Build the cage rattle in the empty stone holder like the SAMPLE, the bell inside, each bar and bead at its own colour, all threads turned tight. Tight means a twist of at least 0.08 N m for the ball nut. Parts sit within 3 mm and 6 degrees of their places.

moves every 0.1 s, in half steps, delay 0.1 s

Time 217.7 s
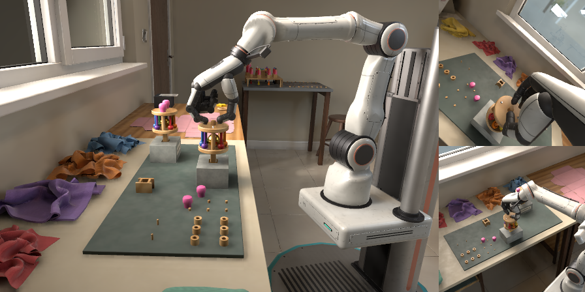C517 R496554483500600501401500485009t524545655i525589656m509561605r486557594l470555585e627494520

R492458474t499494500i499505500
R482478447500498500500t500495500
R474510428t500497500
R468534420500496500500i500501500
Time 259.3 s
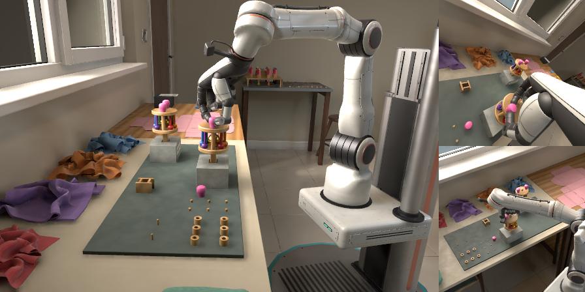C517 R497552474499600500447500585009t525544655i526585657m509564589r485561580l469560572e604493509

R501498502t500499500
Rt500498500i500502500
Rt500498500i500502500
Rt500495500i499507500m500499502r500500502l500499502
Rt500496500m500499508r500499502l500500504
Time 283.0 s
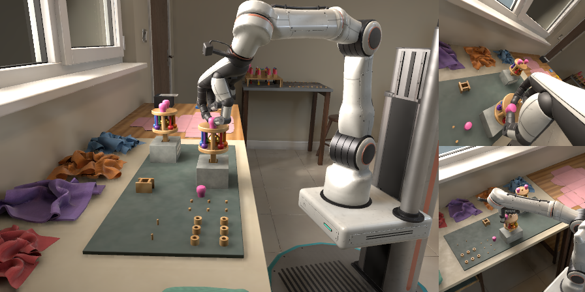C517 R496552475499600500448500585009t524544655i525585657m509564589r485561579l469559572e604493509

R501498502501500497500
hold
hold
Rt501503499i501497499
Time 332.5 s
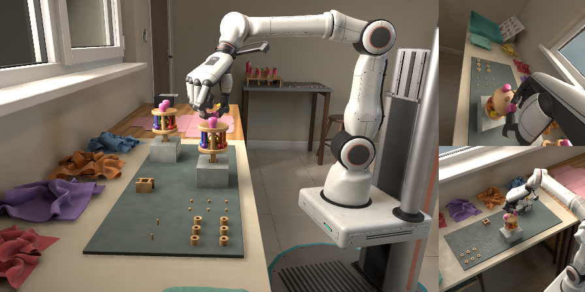C517 R496553491500600501433501426010t524543654i525586657m509562605r486557594l469556584e617493515

R503498501501558502500r500500496
R504498502501560502500t501505499i500495499m500500495r500500496l501501496
R504498502501558502500m500500495r500500496l501501497
R503498501501558502500m500500496r500500496l501501497
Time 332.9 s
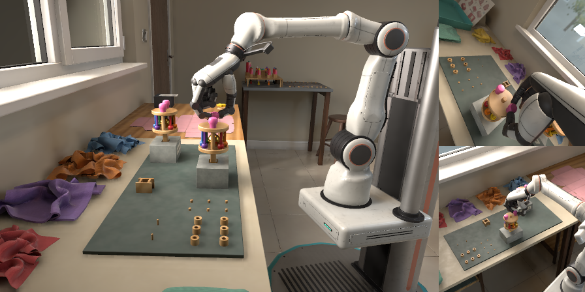C517 R496553491501600501408501461008t524544654i525586656m509561599r486557588l470557579e626494517

R503498501501558502500i501495498m500500496r500501496l500501497
R503500501503556501500m500500496r500501496l500500497
R503500501503558501500m500500496r499501496l500501497
R503500501502564499500m500501497r499501497l500501497
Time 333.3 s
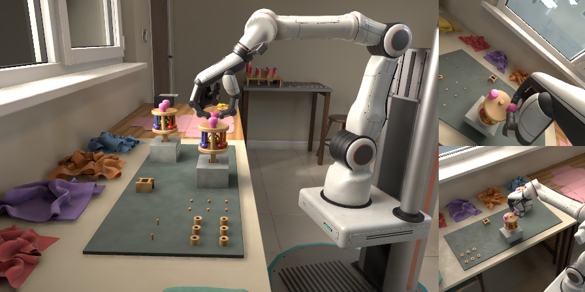C517 R497552491500600500400500502008t524544654i525585656m509561593r486558583l470558575e630495520

R503498501502568499500
R502498499503570501500m500502498r500502498l500501499
R502498499503572501500
R502498499502572499500
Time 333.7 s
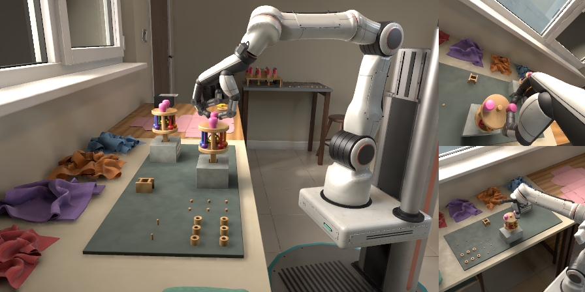C517 R497552491499600500414500550009t524544655i525585656m509563590r486560580l469559573e625494521

R502500499503568498500
R502500499502554496500
R502498499501538497500
R501498502501520497500
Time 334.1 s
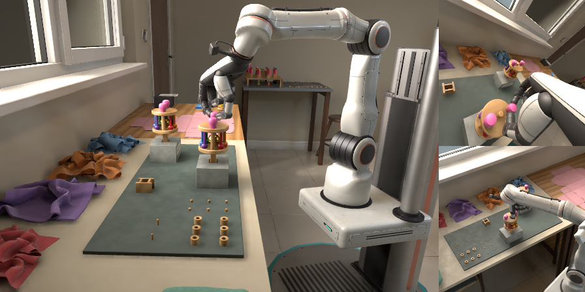C517 R497552491499600500444499583009t524544655i525585656m509564590r486560580l469560573e613493516

Rt500503499i500497499
Rt500501500i500499500
R501500502500496500500t500499500i500501500
R503500501500496500500t500498500i500501500
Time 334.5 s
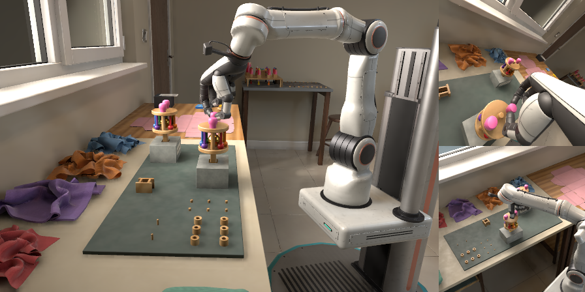C517 R497552491500600501449500586010t524544655i525586657m509564590r486560580l469560573e610493514

R501500502500484500500t500498500i500502500
R499500503500448500500t500497500i500503500
R499498503500418500500t500495500i499507500m500499504r500499502l500499502
R501496502498414501500t500497500m500499508r500496505l501497507
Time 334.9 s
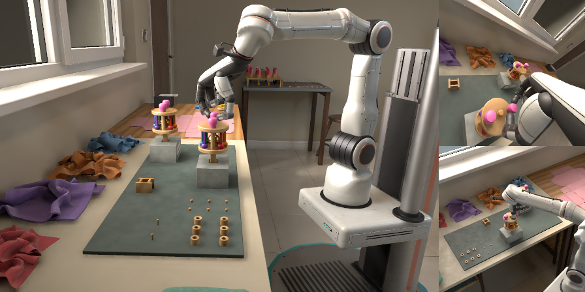C517 R497553491501600501428500569014t524541655i525589657m509564590r486560580l469560573e614493517

R499496503497418502500m500500508r500498508l500498504
R499498503497424502500m500500509l501497505
R499496503498434504500m500499507r500500503l501498504
R498498501498442504500m500499505r500500503l501498504
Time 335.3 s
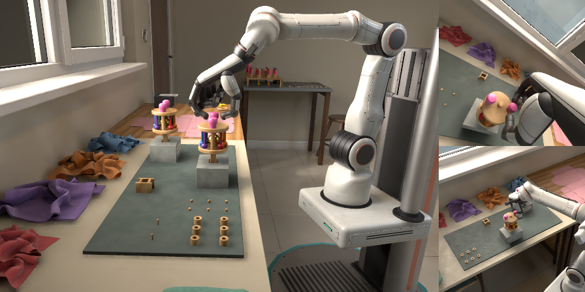C517 R497553491502600502401502517019t524538655i524594657m509562601r486558588l469556579e627494521

R498498501498444504500m500500503r500500503l501500503
R498498501497444502500r500500503
R500496500498444501500r500500503l500501502
R498498501498442501500
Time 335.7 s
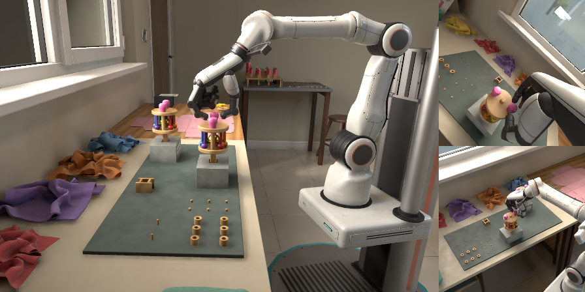C517 R497553491500600502403501475019t524538655i524594657m509562605r486557592l470555583e630494518

R498498501497442502500
R498498501496440501500
R499498498497440499500
R499500498499440498500t500501500i500498500
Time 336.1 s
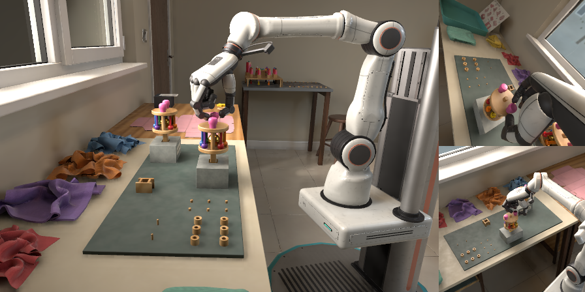C517 R496552491499600502423500436019t524538655i524594657m509562605r486557593l470556584e624493516

R500500500499456498500t501505500i501494500
hold
R500498500499500498500t500504500i501494500
Ri501494500
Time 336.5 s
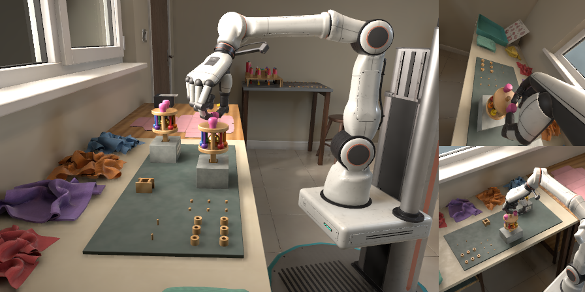C517 R496553491499600501441501419012t525543655i525589657m509562605r486557593l470556584e615493516

Rt500502500i501494500
R501500502500504500500t500499499i500498498
R501500502500520500500t500502498i500497497m500500497r500500497l501500498
R502500503498538501500t500504498i500496497m500499495r500500496l501501496
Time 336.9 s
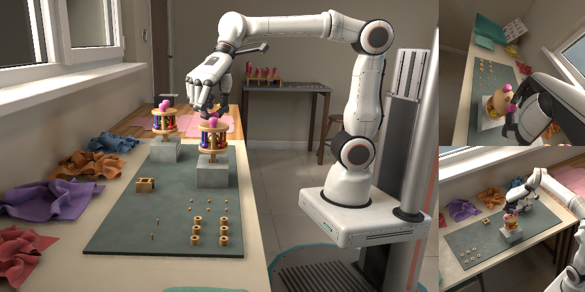C517 R496553491500600501438501421010t524542655i525586657m509562605r486557593l470556584e615493516

R504498502498552501500t501504498r500500496
R504498502500558500500t501506499i501495499m500500495r500500496l501501496
R503498501503560501500m500500495r500500496l501501497
R503498501503558501500t501505499m500500496r500501496l500501497
